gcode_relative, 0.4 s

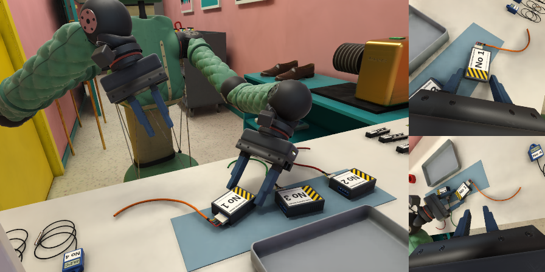R 973 -292 163, 43 20 -88, -27 -90 -34, 28. L 1081 -169 25, 15 -66 -74, -98 -22 -1, 60. Camera 1402 -430 343, -80 43 -42, 50 86 -5

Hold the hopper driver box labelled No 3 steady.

T1 G91 G1 X30.0 Y42.7 Z-14.7 A-5.0 B-2.6 C-0.6 S27.9
T2 G91 G1 X-0.5 Y29.9 Z30.5 A0.1 B0.0 C-0.5 S59.5
